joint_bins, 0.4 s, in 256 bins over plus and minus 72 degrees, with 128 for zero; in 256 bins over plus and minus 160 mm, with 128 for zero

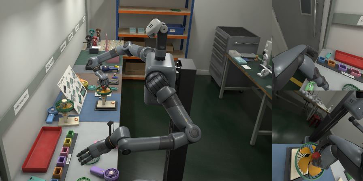R joints 63 72 -101 46 -49 96 12, 463 -486 190, 0 0 -100, -82 58 0, 26, tips 17 26 124, 25 68 125, 6 68 125, -13 40 67. L joints -42 30 31 122 -119 43 -145, 395 404 233, 45 -46 -76, -71 -70 1, 96, tips 17 13 122, 29 -106 123, 6 -107 125, -18 -107 121. Torso joints 780. Base. Camera 142 1462 1128, 2 -90 -44, -100 -5 4

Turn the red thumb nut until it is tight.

128 128 128 127 129 128 129 18 128 129 128 127 124 128 128 124 128 128 128 128 128 128 128 128 128 128 128 255 128 128 128 128 128 128 128 128 128 128 128 128 128 128 128 128
